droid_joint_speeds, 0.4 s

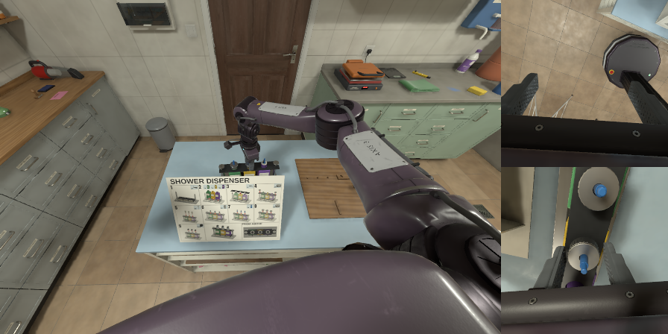R joints 84 19 -104 55 -73 4 34, 597 -163 148, -1 0 -100, 100 6 -1, 45. L joints 17 137 -17 112 -76 43 103, 326 484 457, 0 0 -100, 0 -100 0, 110. Torso joints 909. Base. Head -17 52. Camera 128 -20 753, 59 -19 -79, -30 -95 0

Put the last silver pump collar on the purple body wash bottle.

[0.34, 0.24, -0.28, 0.46, 0.06, 0.23, 0.09, 0.55, 0.01, 0.01, 0.01, 0.00, -0.01, 0.02, -0.01, 0.00, -0.006, 0.000, 0.000, 0.000, 0.00, 0.00]
